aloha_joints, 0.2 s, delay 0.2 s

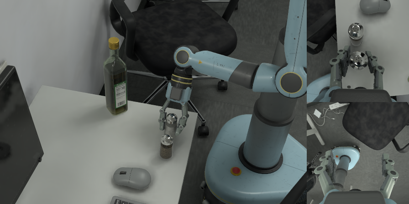R joints 30 0 86 0 -115 0, 516 -241 959, 0 0 -100, 0 -100 0, 104. L joints -16 21 103 -14 -92 101, 263 481 808, -5 57 -82, 100 9 0, 39. Torso joints 562. Camera -50 1356 1870, 27 -65 -71, -91 -41 2
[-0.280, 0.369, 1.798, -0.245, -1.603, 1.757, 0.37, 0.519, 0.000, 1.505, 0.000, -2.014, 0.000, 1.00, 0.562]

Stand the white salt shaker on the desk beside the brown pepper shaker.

[-0.278, 0.366, 1.786, -0.247, -1.596, 1.760, 0.34, 0.519, 0.000, 1.505, 0.000, -2.014, 0.000, 1.00, 0.562]
